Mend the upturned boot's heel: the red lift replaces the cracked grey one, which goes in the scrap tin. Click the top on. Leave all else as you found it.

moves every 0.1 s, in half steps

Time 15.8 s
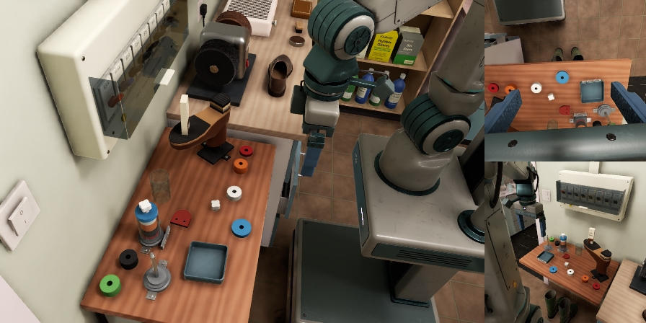C546 R537619370500600499488499401110e613537409

R500500500500500500460
R493500514500504500460
R485502537500510500470
R476504560501528502500
R469504574501550502500
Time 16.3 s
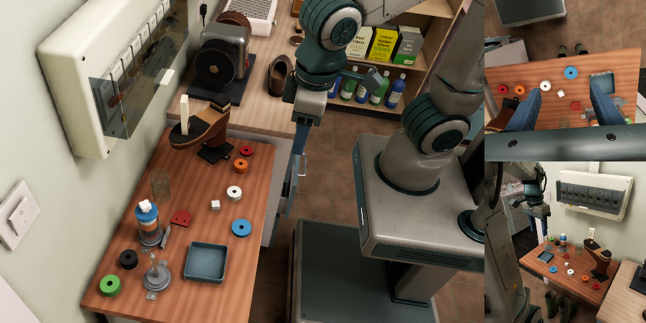C546 R535620377500600499479499402059e614537410

R466504578500566500500
R466504578500572500500
R467504575500574500500
R469502574500574500500
R468502572500574500500
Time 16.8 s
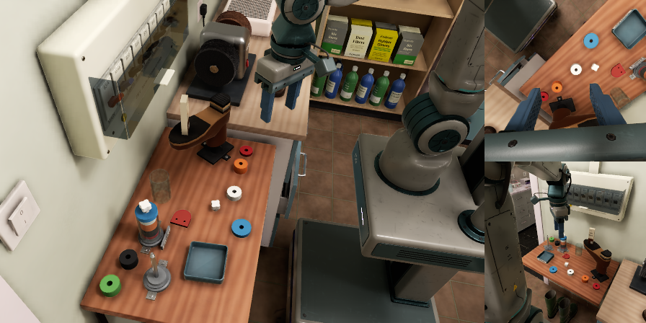C546 R525621398500600499421500439059e610537411

R468504572500574500500
R469504574500574500500
R469504574502572499500
R468504572502572499500
R468504572501574502500
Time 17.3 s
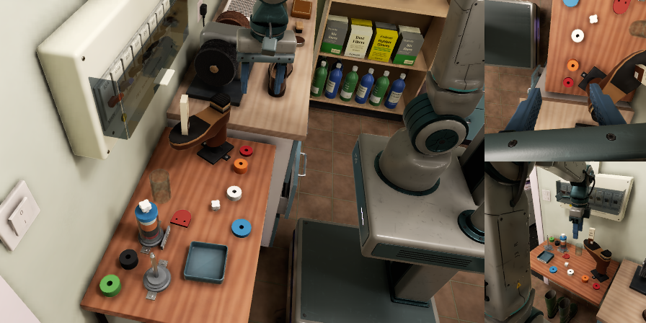C546 R516622417501600500400501500059e602538413

R469504574501574502500
R469502574501572502500
R466504573500568500500
R466504573500560500500
R471504565500542500500
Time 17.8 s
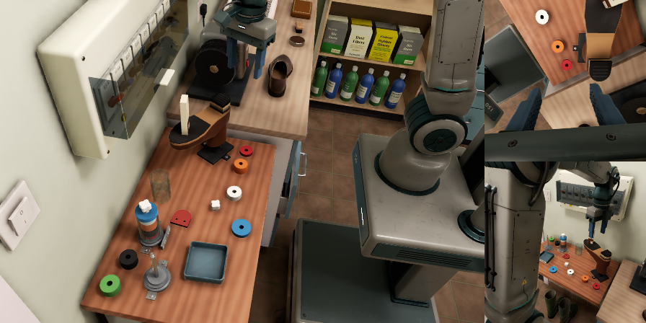C546 R507623436500600499418500557059e592541417

R480502550501522502500
R489500531501508502500
R495500513
hold
hold
R500502500
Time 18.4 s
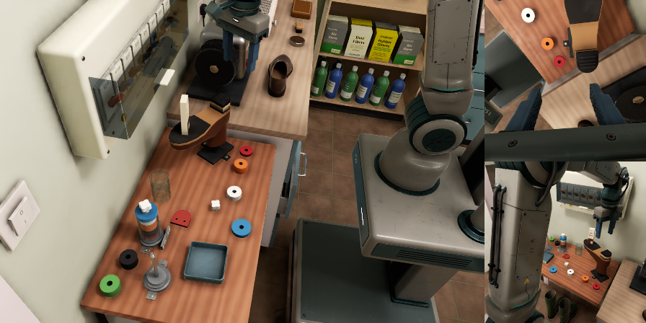C546 R505623442499600500421500562059e588542419

R489518505
R478536509
R463562516
R456576519
R460582517500498500500
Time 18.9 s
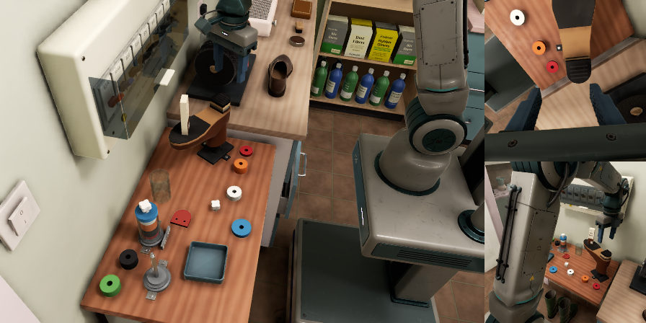C546 R499634445500600500421500562059e579546421

R469574513
R482556508
R491540504
R496520502
hold
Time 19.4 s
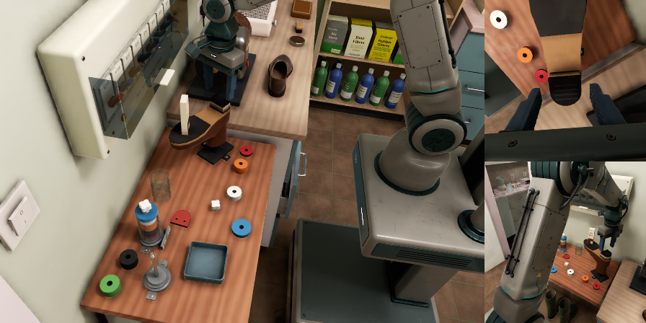C546 R494648447500600500421500561059e570550423

R500500500
hold
R502502499
R502512499
R503524501
R503532501
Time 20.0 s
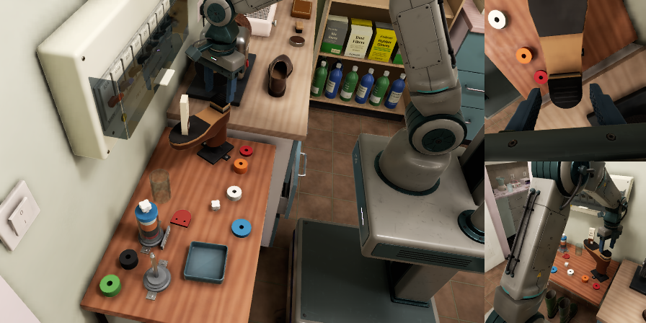C546 R494650447500600500421500561059e569551423

R501530502
R500524500
R500518500
R500510500
hold
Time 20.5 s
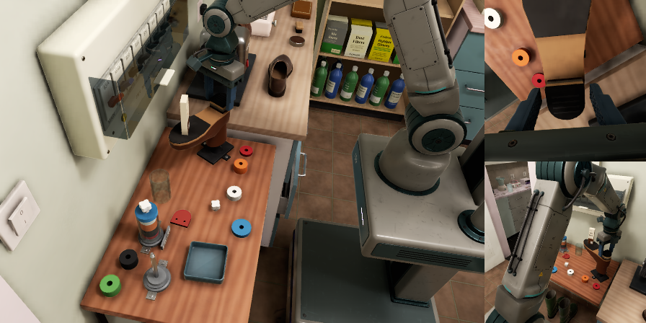C546 R494656447500600500421500561059e567552423

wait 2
R500500500500498500460
R500500500500498500460
R500500500500500500460
R500500500500500500490
R500494500500500500490
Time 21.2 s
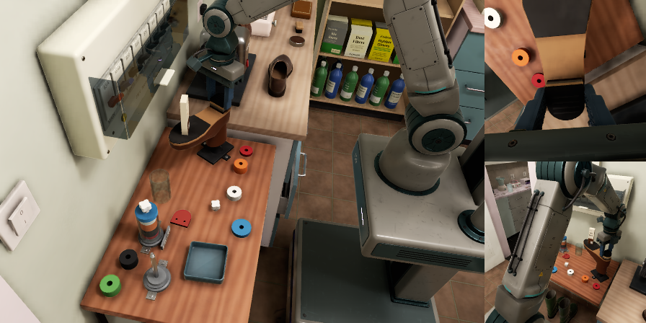C546 R494656447500600500420500560044e567552423

R500482500500500500490
R500470500
R502462499
R505464491
R517454478
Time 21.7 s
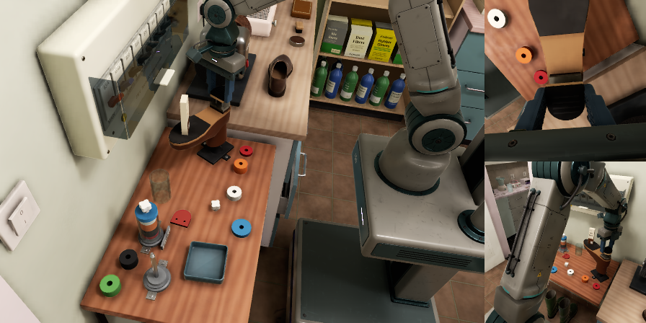C546 R495650446500600500420500560044e570550422

R531460456502496499500
R547484432502492499500
R554518418499490498500
R554546423499490498500
R547570432499490498500
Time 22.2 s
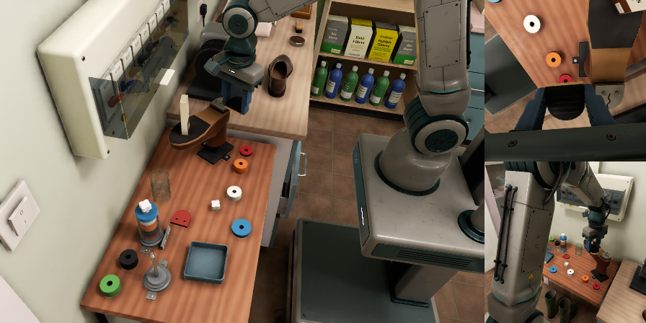C546 R506649430500600500417500555044e581545416

R540584442500490500500
R536590448498490501500
R533592451498490501500
R531594454500490500500
R528598458500490500500
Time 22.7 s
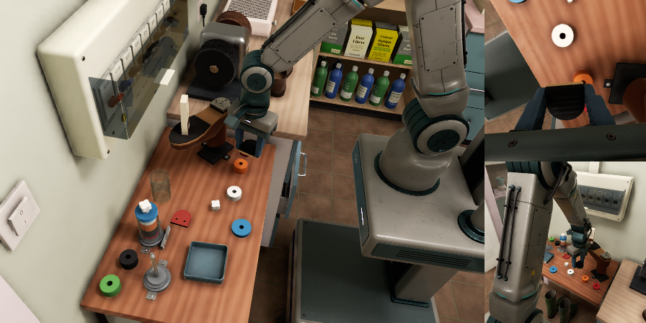C546 R516672416500600500412500548044e575547413

R523596466500492500500
R516590476500494500500
R509574485
R504554494
R500532500
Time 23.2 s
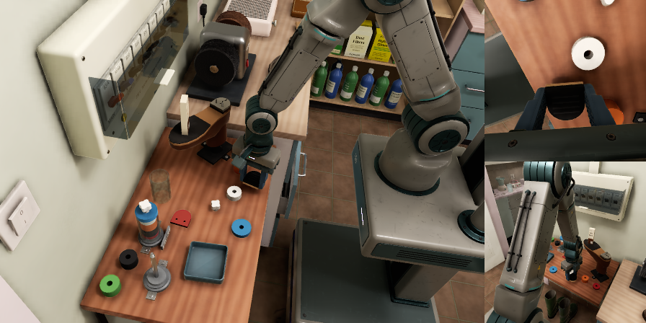C546 R520693411500600500410500544044e561556410

R499514503
hold
hold
hold
R500502500
R500506500
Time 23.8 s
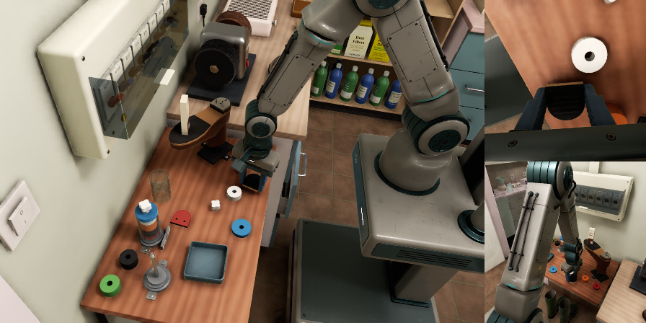C546 R520695411500600500410500544044e559557410

R500508500
R500510500
R500510500
R500510500
R500510500
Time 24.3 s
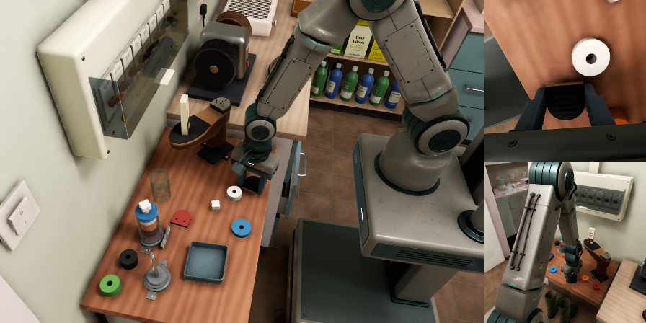C546 R520698411500600500410500544044e557559410

R500510500
R500510500
R500500500
hold
hold
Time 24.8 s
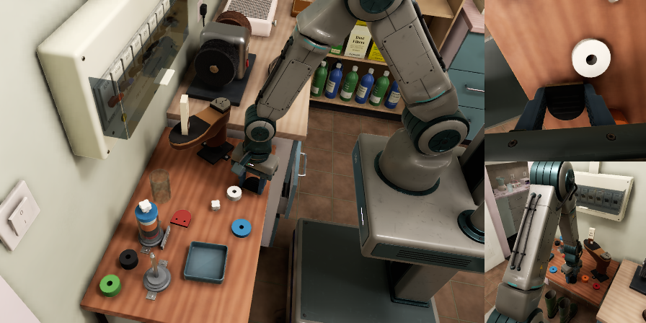C546 R519698411500600500410500544044e557559410

hold
hold
hold
R500500500500500500510
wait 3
R500486500
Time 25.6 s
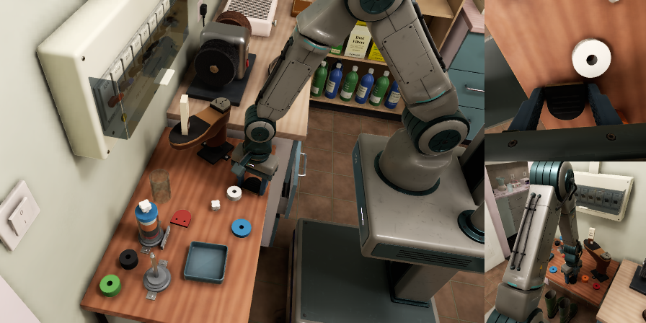C546 R520698411500600500410500544054e557559410

R500462500
R500434504
R495412513500502500500
R488402523500506500500
R481400532500508500500
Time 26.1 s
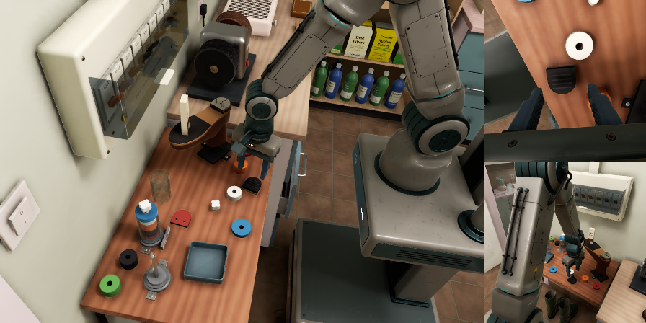C546 R518681413500600500411500545054e570550411

R477402538500510500500
R474402541500510500500
R472406547499510498500
R467412551499510498500
R459426561500510500500
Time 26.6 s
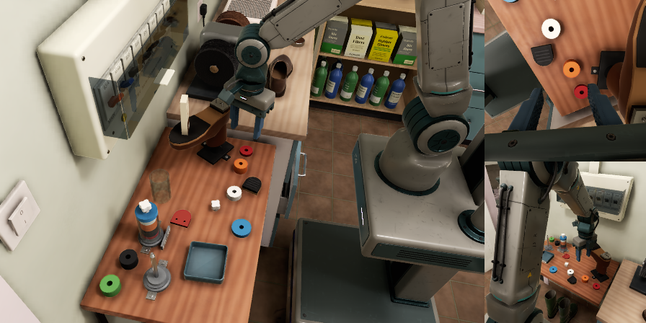C546 R511656424500600500415500553054e581544414

R450440571500510500500
R444462578500510500500
R441484582500510500500
R449510569502508499500
R463536551e453528527
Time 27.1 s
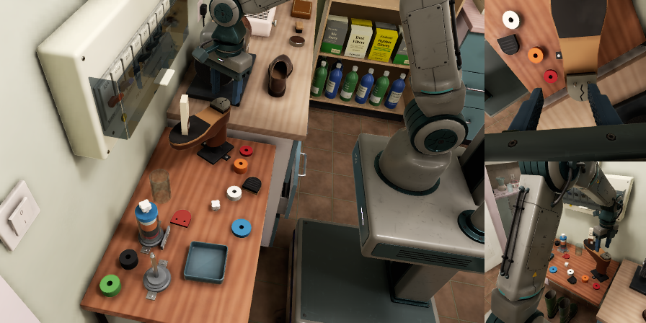C546 R497648443500600500420500560054e572549419

R479546526
R492540512
R498530501
R501524497
R500516500
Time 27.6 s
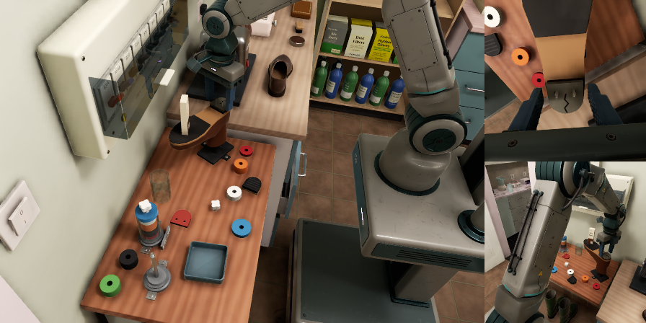C546 R495657447500600500420500560054e566553422

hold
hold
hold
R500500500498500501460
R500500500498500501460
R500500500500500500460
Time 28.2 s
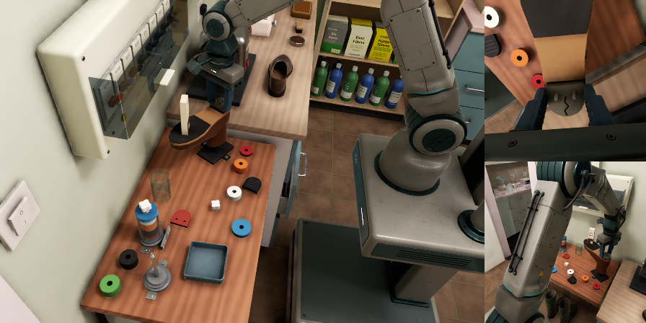C546 R494658447500600500420500560044e566553423

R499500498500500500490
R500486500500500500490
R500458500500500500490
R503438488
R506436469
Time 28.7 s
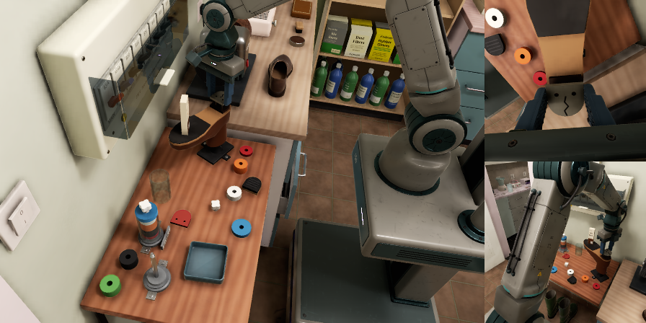C546 R495651446500600500420500560044e569551422

R511450443
R512468417
R512490399
R507514395500500500490
R502532397500500500490
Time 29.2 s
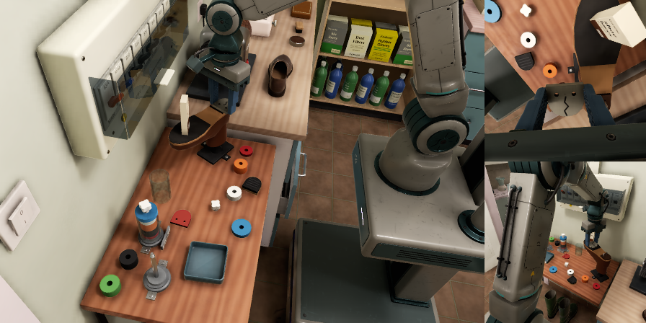C546 R497645425500600500420500560044e576547414

R496542399500500500490
R493546401
R491548402
R491548402
R491546402
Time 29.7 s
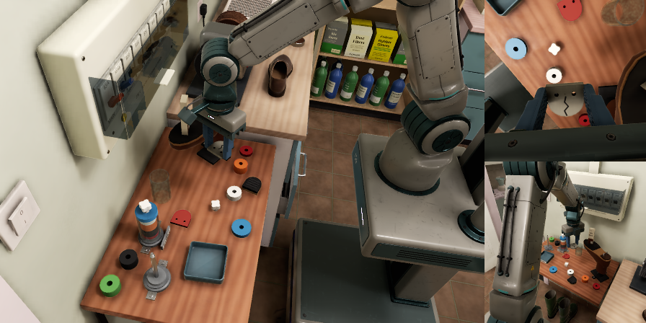C546 R496657399500600500420500560044e570550405

R491546402
R491546402
R492550404500498500500
R492550404
R491554406
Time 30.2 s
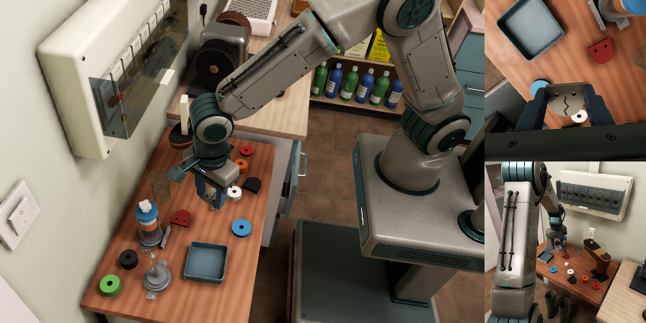C546 R494670374501600500420500560044e562558393

R491556408e468540455
R493558416
R494558429
R494554450
R497544473
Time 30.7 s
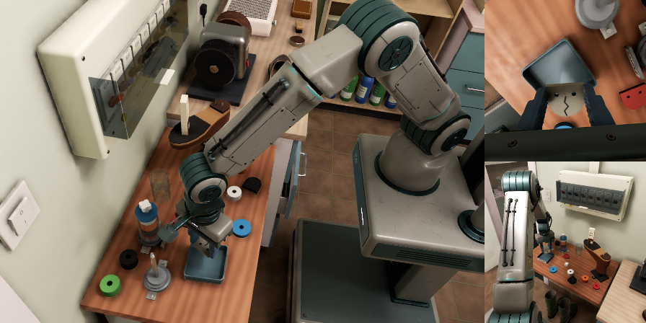C546 R492684354501600501420500560044e554569381

R498528490
hold
R500502500
hold
hold
hold
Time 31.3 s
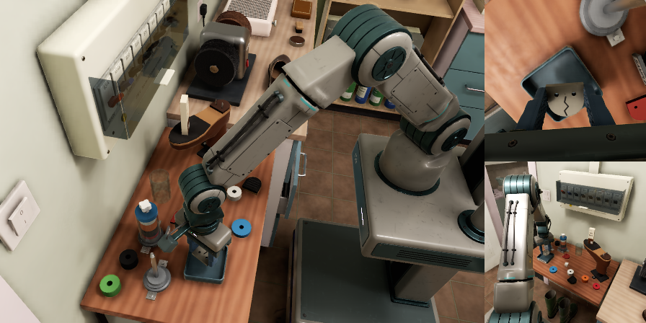C546 R492688353500600500420500560044e553571380

R504504500500506500500
R506506499500512500500
R506510499500520500500
R504512500500524500500
R504514500500522500500
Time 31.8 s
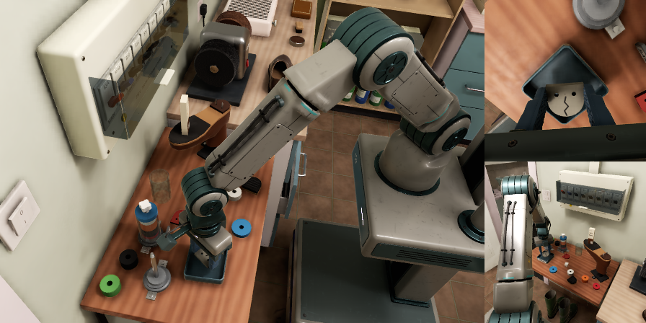C546 R493690353500600500430500571044e553571378

R504514498500514500500
R502522499500508500500e498512481
R498530501e496518480
R500530500
R500522500
